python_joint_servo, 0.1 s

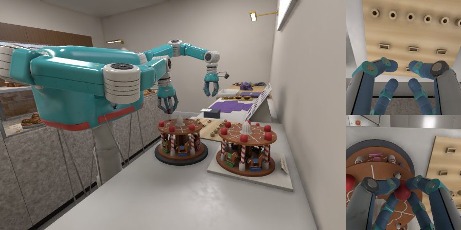R joints 82 2 -65 94 75 -88 57, 292 148 1031, 0 22 -97, 69 71 16, 17, tips 0 -16 123, 14 0 123, 0 15 123, -17 0 123. L joints 98 95 -108 104 -74 73 -22, 403 480 1058, -1 -1 -100, 72 -70 0, 26, tips 0 19 123, 20 0 123, 0 -20 123, -19 0 123. Torso joints 517. Base. Camera 671 -536 1224, -45 85 -27, 89 45 -5
right.servo_j([1.436, 0.033, -1.135, 1.638, 1.314, -1.539, 1.002])
right.gripper.move(0.017)
right.move_thumb(0.000, -0.016, 0.123)
right.move_index(0.014, 0.000, 0.123)
right.move_middle(0.000, 0.015, 0.123)
right.move_ring(-0.017, 0.000, 0.123)
left.servo_j([1.718, 1.658, -1.880, 1.812, -1.292, 1.278, -0.386])
left.gripper.move(0.026)
left.move_thumb(0.000, 0.019, 0.123)
left.move_index(0.020, 0.000, 0.123)
left.move_middle(0.000, -0.020, 0.123)
left.move_ring(-0.019, 0.000, 0.123)
torso.move(0.517)
base.move(0.000, 0.000, 0.000)

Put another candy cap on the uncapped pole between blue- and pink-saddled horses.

right.servo_j([1.427, 0.023, -1.149, 1.621, 1.311, -1.534, 0.995])
right.gripper.move(0.002)
right.move_thumb(0.000, -0.007, 0.118)
right.move_index(0.001, 0.000, 0.116)
right.move_middle(0.000, 0.002, 0.116)
right.move_ring(-0.003, 0.000, 0.116)
left.move_ring(-0.020, 0.000, 0.122)
